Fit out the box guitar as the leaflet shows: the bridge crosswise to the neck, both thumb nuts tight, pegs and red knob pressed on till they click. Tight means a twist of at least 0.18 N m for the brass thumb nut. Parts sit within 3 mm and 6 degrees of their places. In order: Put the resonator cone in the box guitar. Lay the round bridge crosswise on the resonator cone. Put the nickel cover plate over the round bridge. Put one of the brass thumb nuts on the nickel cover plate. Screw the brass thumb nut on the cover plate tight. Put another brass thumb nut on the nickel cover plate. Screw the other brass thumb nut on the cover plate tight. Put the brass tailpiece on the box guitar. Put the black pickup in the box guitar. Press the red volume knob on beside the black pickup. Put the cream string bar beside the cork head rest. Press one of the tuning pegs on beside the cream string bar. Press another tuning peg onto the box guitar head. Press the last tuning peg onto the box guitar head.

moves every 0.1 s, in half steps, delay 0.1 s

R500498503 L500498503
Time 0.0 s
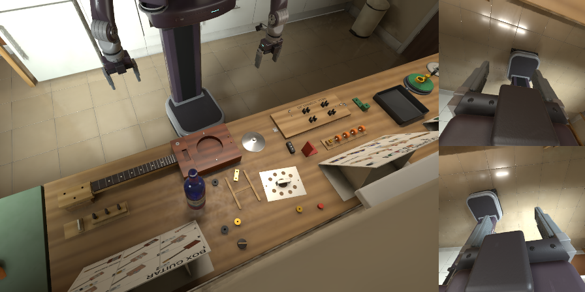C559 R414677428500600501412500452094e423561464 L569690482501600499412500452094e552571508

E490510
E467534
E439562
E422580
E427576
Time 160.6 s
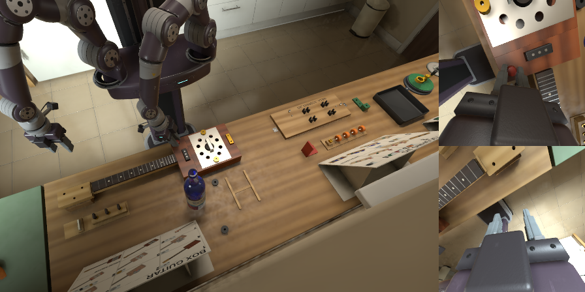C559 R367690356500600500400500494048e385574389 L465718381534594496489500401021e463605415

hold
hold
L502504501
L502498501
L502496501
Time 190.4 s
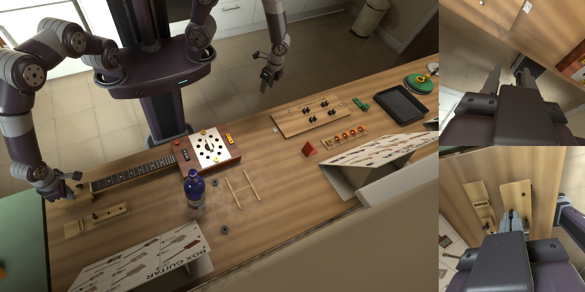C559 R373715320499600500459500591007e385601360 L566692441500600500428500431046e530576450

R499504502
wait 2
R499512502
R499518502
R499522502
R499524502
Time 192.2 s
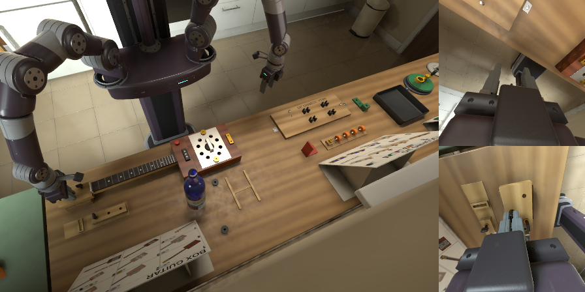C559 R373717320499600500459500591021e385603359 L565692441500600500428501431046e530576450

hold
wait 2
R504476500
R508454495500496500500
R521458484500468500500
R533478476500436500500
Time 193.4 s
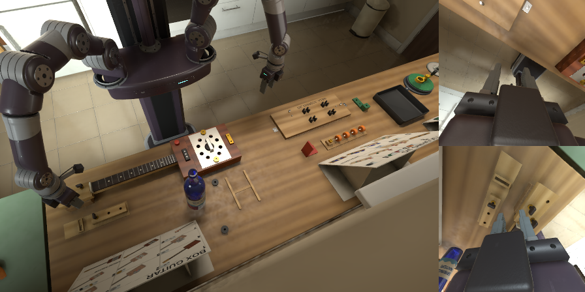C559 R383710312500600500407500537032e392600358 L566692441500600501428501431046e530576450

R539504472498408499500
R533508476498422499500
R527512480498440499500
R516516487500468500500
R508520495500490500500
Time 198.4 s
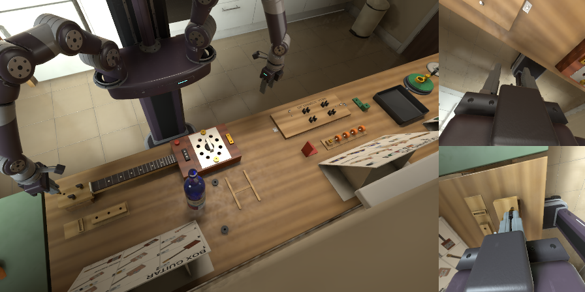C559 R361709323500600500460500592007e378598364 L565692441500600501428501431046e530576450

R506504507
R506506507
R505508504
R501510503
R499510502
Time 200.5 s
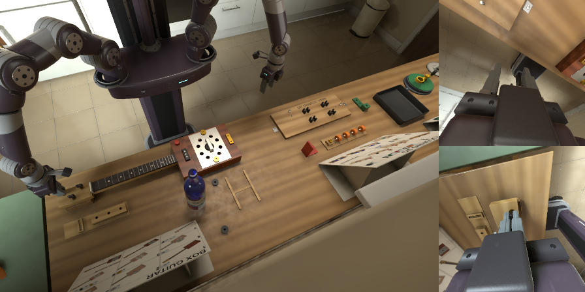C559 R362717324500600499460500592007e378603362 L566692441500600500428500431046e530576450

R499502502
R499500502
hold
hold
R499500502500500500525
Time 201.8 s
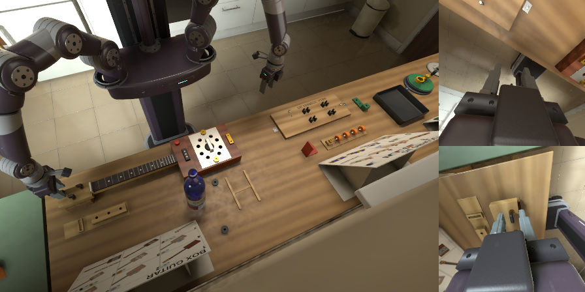C559 R362717324500600500460500592032e378603362 L565692441500600501428501431046e530576450

R501450503
R501426503
R501414503
R499408502
R499408502501500498500
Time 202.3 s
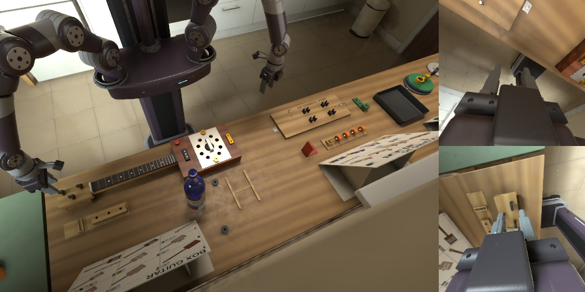C559 R362702324500600500460500592032e380593366 L565692441500600501428501431046e530576450

R501418503
R501434503
R499462502
hold
hold
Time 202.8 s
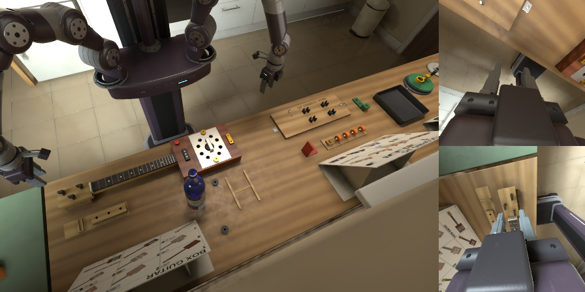C559 R362686324500600500460500592032e383583373 L565692441500600500428501431046e530576450

hold
hold
hold
hold
hold
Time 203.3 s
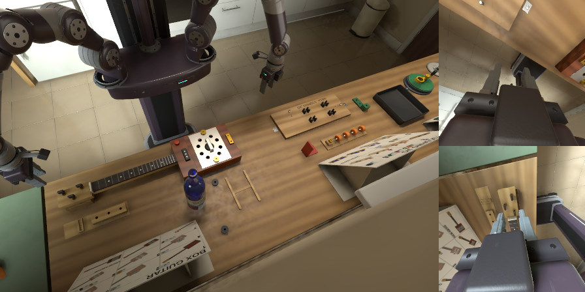C559 R362686324500600500460500592032e383583373 L565692441500600500428501431046e530576450

hold
hold
hold
hold
hold
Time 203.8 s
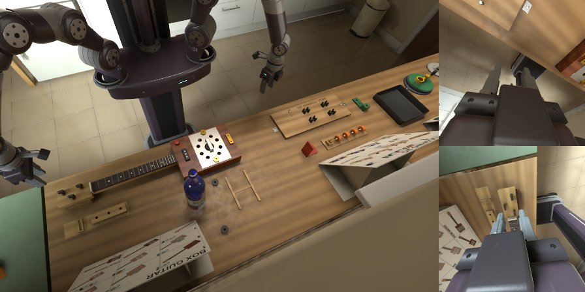C559 R362686324500600500460500592032e383583373 L565692441500600500428501431046e530576450

done
